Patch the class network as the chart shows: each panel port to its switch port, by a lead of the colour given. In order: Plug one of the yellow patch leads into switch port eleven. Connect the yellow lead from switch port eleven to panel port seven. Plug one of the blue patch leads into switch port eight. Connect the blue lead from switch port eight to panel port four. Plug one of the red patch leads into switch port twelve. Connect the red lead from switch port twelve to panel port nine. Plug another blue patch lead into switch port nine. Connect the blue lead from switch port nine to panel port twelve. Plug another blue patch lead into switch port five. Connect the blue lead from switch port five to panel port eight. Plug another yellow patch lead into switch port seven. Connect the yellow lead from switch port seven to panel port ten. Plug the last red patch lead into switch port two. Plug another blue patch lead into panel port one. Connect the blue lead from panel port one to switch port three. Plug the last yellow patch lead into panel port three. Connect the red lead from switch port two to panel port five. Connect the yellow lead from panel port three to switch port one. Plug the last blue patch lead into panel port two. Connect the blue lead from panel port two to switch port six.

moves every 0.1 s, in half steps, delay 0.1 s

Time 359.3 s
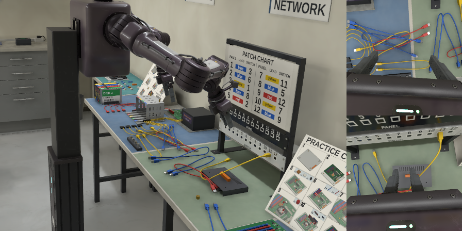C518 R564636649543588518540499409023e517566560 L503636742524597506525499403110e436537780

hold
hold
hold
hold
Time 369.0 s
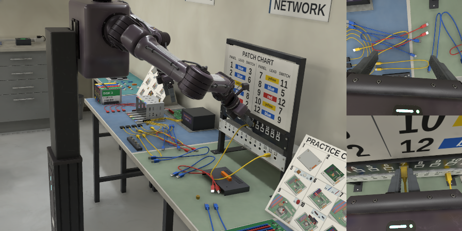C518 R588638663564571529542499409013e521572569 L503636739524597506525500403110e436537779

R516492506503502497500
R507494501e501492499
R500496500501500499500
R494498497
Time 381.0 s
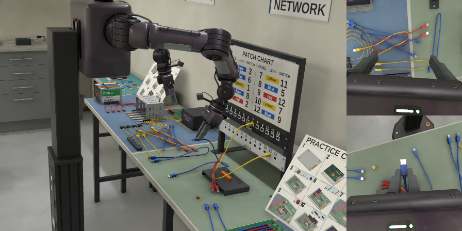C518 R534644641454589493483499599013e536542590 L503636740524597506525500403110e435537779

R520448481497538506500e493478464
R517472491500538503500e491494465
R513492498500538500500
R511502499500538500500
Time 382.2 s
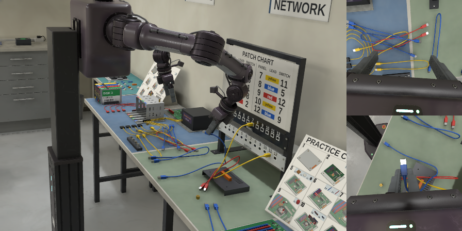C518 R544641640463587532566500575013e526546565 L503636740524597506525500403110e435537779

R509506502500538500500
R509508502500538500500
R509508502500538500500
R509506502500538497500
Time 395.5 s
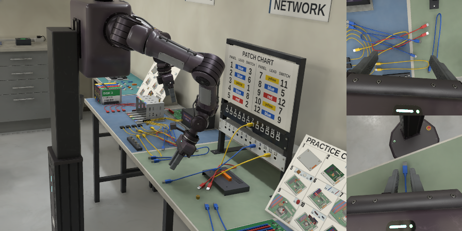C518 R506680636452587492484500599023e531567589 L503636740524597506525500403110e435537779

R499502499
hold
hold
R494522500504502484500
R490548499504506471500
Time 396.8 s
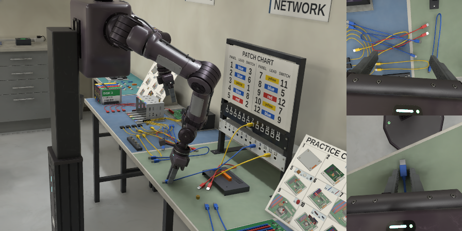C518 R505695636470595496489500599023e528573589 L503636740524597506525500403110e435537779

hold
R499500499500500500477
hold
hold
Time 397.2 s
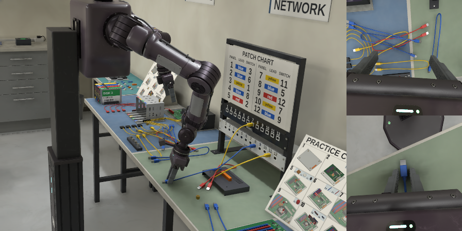C518 R505695636470595496489500599019e528573589 L503636740524597506525500403110e435537779

hold
hold
hold
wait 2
R503460500
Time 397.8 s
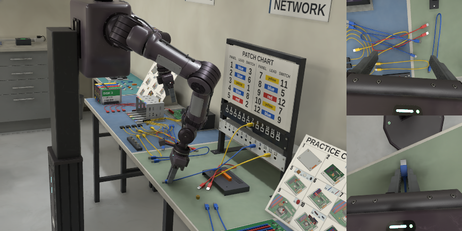C518 R505695636470595496489500599013e528573589 L503636740524597506525500403110e435537779

R507428501
R506448500
R500482500
hold
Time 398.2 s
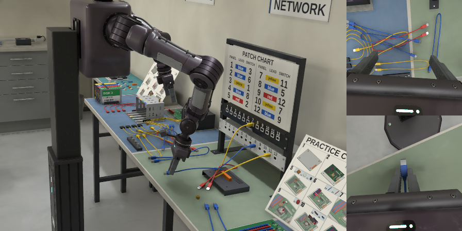C518 R506685636470595496489500599013e530568585 L503636740524597506525500403110e435537779

hold
R499500499
hold
hold
R500500497
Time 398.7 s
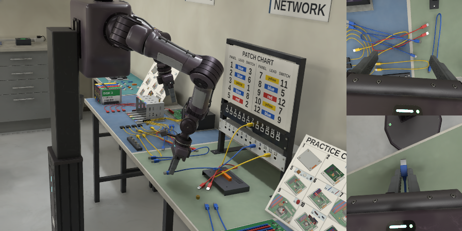C518 R506685636470595496489500599013e530568585 L503636740524597506525500403110e435537779

hold
R499500499
hold
hold
R500482500500506503500
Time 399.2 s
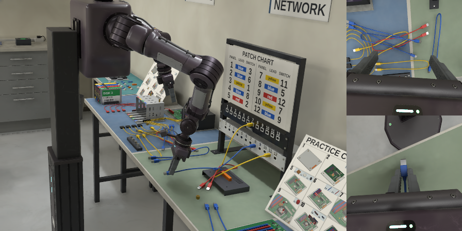C518 R506686636470595496489500599013e530568585 L503636740524597506525500403110e435537779

R504466501500514503500
R509464502500524503500
R507470504500530506500
R507474504500534508500
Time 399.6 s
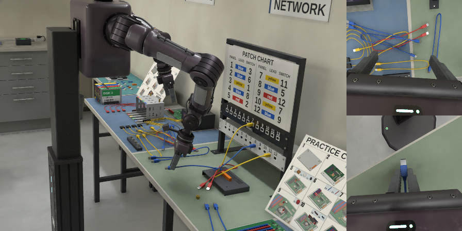C518 R508679637467594502506500600013e529565579 L503636740524597506525500403110e435537779

R506474505502536507500
R506474505502538507500
R506476505502538507500
R506476505503536506500
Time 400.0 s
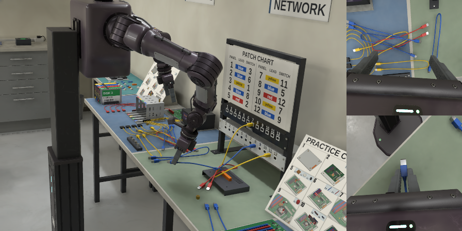C518 R509673638464592513534500594013e526563571 L503636740524597506525500403110e435537779

R507476504503536506500e489486471
R507474504503536506500
R507474507503536506500
R506474505505536507500
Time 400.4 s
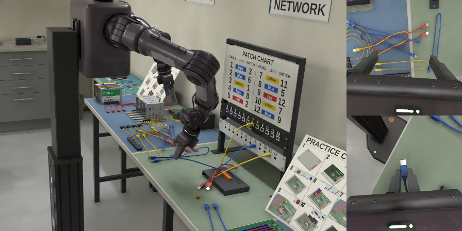C518 R511668639465590525559500581013e523560564 L503636740524597506525500403110e435537779

R506474505506536505500
R506476505504538504500
R509476508504538504500
R516474512504536501500
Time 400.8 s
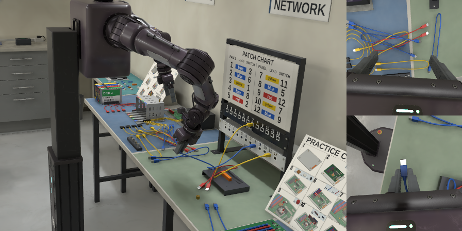C518 R513662641471588537579501561013e517558556 L503636740524597506525500403110e435537779

R522474517503536500500
R526476521501538501500
R531476525501538501500
R531476525500536500500
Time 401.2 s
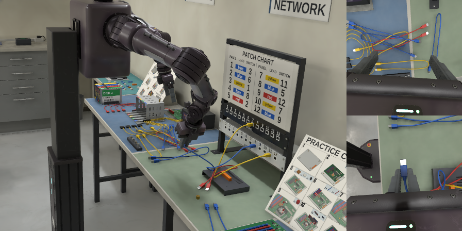C518 R520657646482587546593501536013e515556553 L503636740524597506525500403110e435537779

R532476527499536499500
R532474527500538500500
R532474527501538499500
R531476525501536499500e510496509
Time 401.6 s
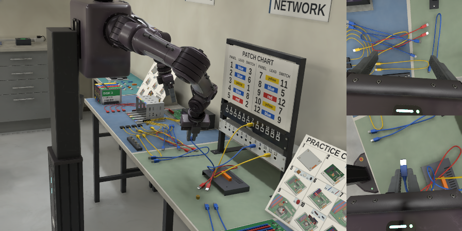C518 R528652652496587549600500507013e515556553 L503636740524597506525500403110e435537779

R530476527500536500500
R532474527500538500500
R531476525499538499500
R532474527499536499500
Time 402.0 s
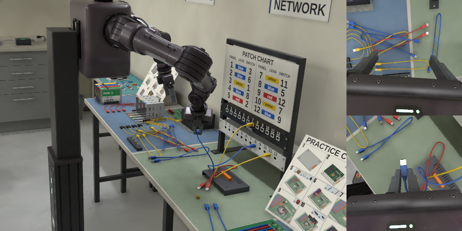C518 R535647658510587547598500478013e517556556 L503636740524597506525500403110e435537779

R531474525500536500500
R532476527500538500500
R532476527500538500500
R532474527500538500500
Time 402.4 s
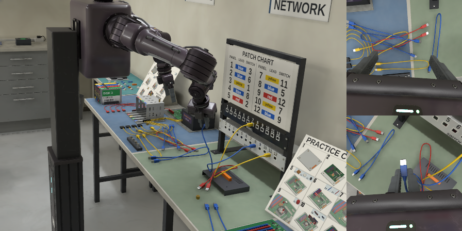C518 R542641664523588543588500452013e522558562 L503636740524597506525500403110e435537779

R531474525499538499500
R531476525499536499500
R532476527500536500500e529502554
R532474527500538500500e530500560
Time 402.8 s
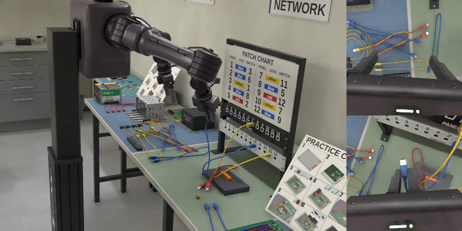C518 R550636670534588534570500429013e528559572 L503636740524597506525500403110e435537779

R531474525500538500500e527502565
R532478524500536500500e524502565
R534482525500534500500
R537498525500526500500
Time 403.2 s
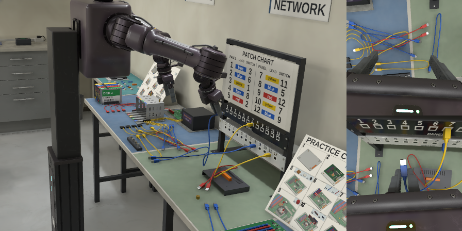C518 R558632676542588524548500412013e533559585 L503636740524597506525500403110e435537779

R539518522499516499500
R540530518499508499500
R538534515
R533524514
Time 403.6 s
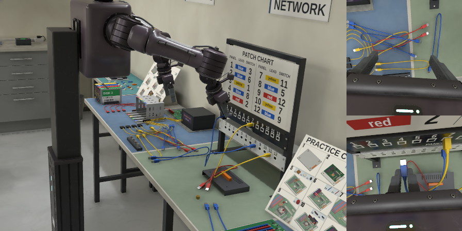C518 R567638681544588519541499409013e534562593 L503636740524597506525500403110e435537779

R527510511
R519502506
R511498502
hold
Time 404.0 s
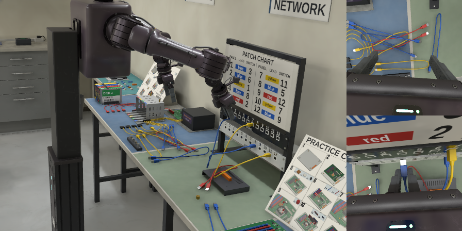C518 R572639683544588519541499409013e534563596 L503636740524597506525500403110e435537779

R500498500
hold
hold
R500498500500500503500
R501498501499500507500
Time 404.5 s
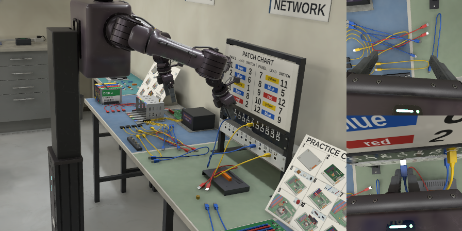C518 R572639683544588519541500409013e534563596 L503636740524597506525500403110e435537779

R506498503
R510498504499500501500
R513498504
R513498504e504492517
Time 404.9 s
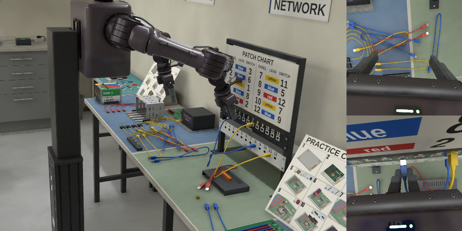C518 R574639685541589519541500409013e534562598 L503636740524597506525500403110e435537779

R513498504
R514500505
hold
hold
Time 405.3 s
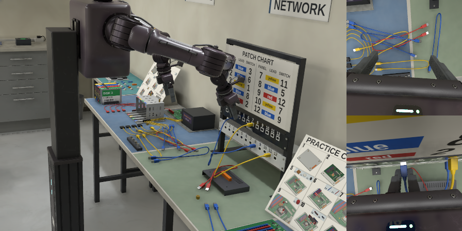C518 R576639685540590518541500409013e534561600 L503636740524597506525500403110e435537779

R509500502
hold
R510500504
R516498506503502497500
R523496507503502494500
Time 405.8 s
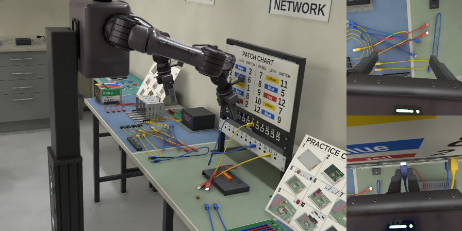C518 R576639685540590518541500409013e535561600 L503636740524597506525500403110e435537779

R530494511
R535492513504502493500
R527492511
hold
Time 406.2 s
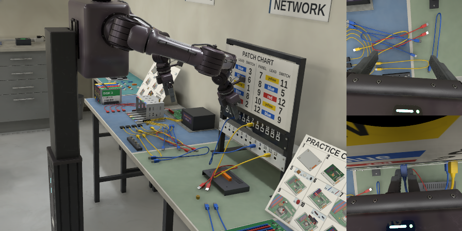C518 R577639686540590518541499409013e535561602 L503636740524597506525500403110e436537779

R519494506
R509496502505502494500
R503498500503500497500
R497500497501500499500
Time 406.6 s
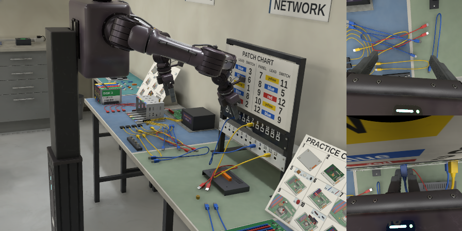C518 R577639686540590518541500409013e535561601 L504636740523597506525500403110e436537779

R497500497
hold
R497500497
hold
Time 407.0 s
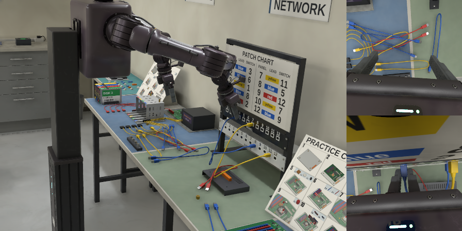C518 R577639686541589518541500409013e535562600 L503636740524597506525500403110e435537779

hold
hold
R497500497500500500510
hold
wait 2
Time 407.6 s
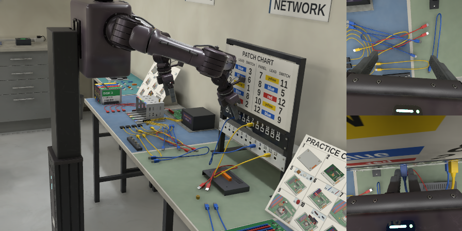C518 R577639685541589518541500409023e534562600 L503636740524597506525500403110e435537779

hold
hold
R491488495
R477474490
R460460482
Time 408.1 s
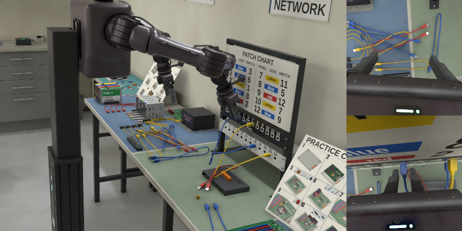C518 R575637685541589518541500409023e534561598 L503636740524597506525500403110e435537779

R445452474
R439452469500496500500e500482470
R439460469500490500500e498480466
R452472470499482501500
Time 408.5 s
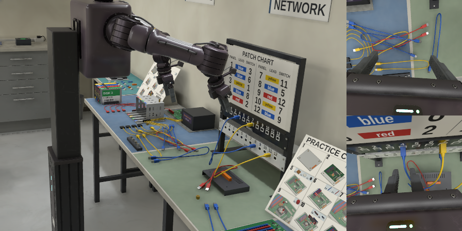C518 R562627679541589520545500410023e534557590 L503636740524597506525500403110e435537779

R468486473499472501500
R480494474499464501500
R483496474499462504500
R483496477499462504500
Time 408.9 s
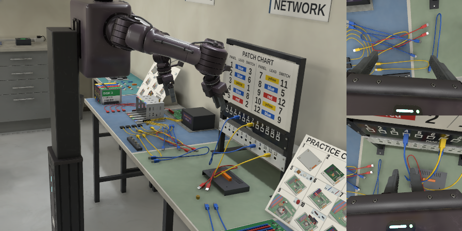C518 R557625673533590528565500424023e531556579 L503636740524597506525500403110e435537779

R483498477499462501500
R483498477499462501500
R482496478499462501500
R483496477499462501500
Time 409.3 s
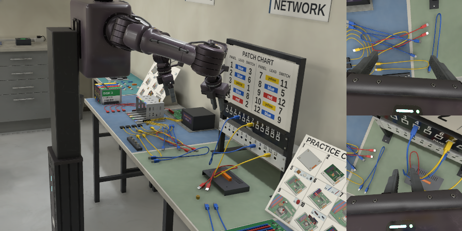C518 R554625668522591536585500447023e528554570 L503636740524597506525500403110e435537779

R483498477499462501500
R483496477500462500500
R483496477499462499500
R483498477497462500500
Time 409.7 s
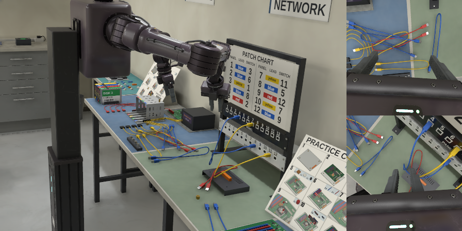C518 R551624663511591540596500474023e524553564 L503636740524597506525500403110e435537779

R483498477499462501500e495488490
R483496480499462501500e500486497
R483496480497462500500
R483498477497462500500
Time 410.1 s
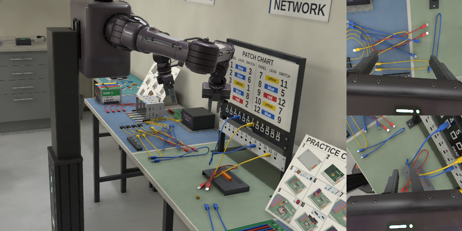C518 R547624658499592540600500503023e523550561 L503636740524597506525500403110e435537779

R483498477497462500500
R482496478499462499500
R482498478499462499500
R483498477497464500500
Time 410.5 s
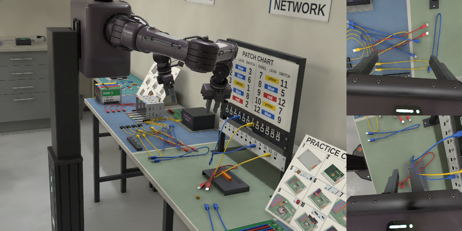C518 R544624653488592536595500533023e523549561 L503636740524597506525500403110e435537779

R483498477497464500500
R482502478499462499500
R483510480499462499500
R483518480497462497500
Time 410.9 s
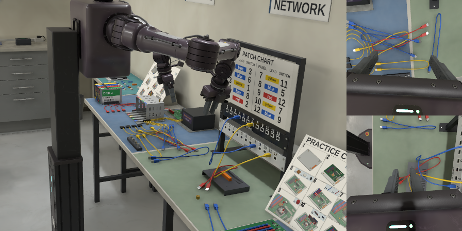C518 R541625648479593530581500558023e523549562 L503636740524597506525500403110e435537779

R482526478497462497500
R482530478499462499500
R483530477499462499500e512496516
R482530478499462499500e517486520
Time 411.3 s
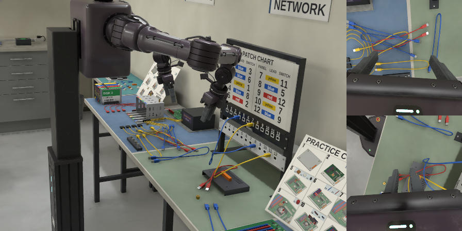C518 R537631643472594521560500580023e525549564 L503636740524597506525500403110e435537779

R483530480499462499500e515492522
R482530478499462499500
R482532478500462497500
R482532478500464497500e511496518
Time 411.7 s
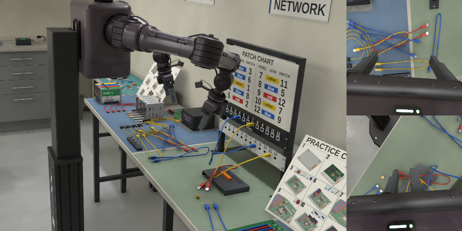C518 R534638639468594512534500594023e527548567 L503636740524597506525500403110e435537779

R483530477500464497500e514490521
R483530477500462497500
R482532478500462497500
R482530478500462497500
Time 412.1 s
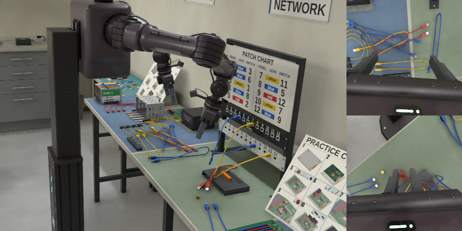C518 R531646634468595502506499600023e529548570 L503636740524597506525500403110e435537779

R482530478500462497500
R482530478500462497500
R482532478500462497500
R482532478500462497500
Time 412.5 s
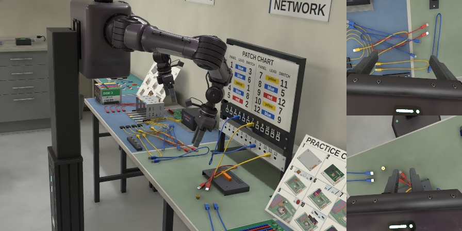C518 R527653629470595493476500597023e530550573 L503636740524597506525500403110e435537779

R482530478500464497500
R482530478500464497500
R482530478501462499500
R483532480501462499500
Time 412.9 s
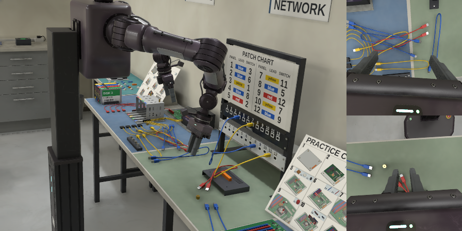C518 R524660624475596485449500586023e530552575 L503636740524597506525500403110e435537779

R486532479501464499500
R497538486501472499500
R510548498501482499500
R524556506501490499500
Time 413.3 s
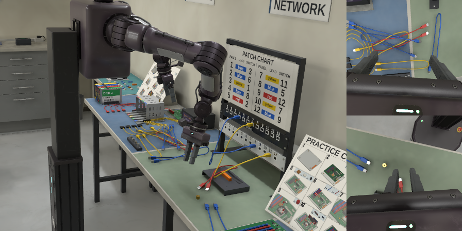C518 R524669621479596481432500573023e531556578 L503636740524597506525500403110e435537779

R535558515
R532552516
R523538510
R513520506
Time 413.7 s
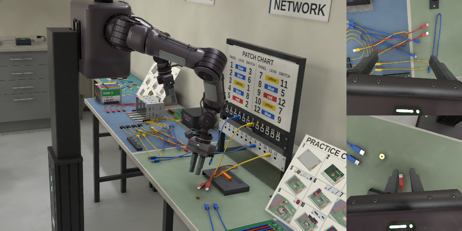C518 R531681624480596481431500572023e532562586 L504636740523597506525500403110e435537779

R504506501
R499500499
hold
hold
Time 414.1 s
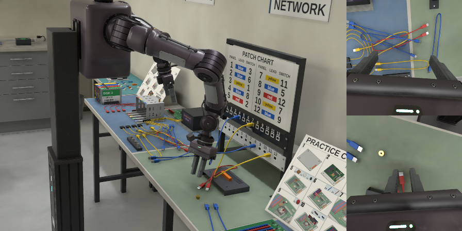C518 R531682625480596481431500572023e532563587 L503636740524597506525500403110e435537779

hold
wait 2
R499498501
hold
R499498499
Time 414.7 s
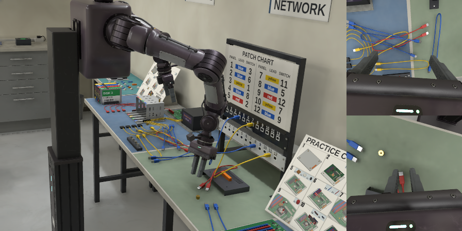C518 R531682625480596481431500572023e532563587 L503636740524597506525500403110e435537779

hold
R500500500
R507514507501498499500
R516528512503496497500
R522536515503494497500
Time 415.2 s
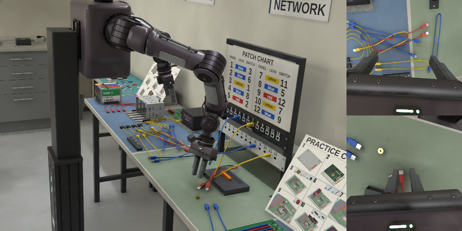C518 R533685626481596482430500571023e532564590 L503636740524597506525500403110e435537779

R525538514
R519534512501498499500
R513528509
R507522504
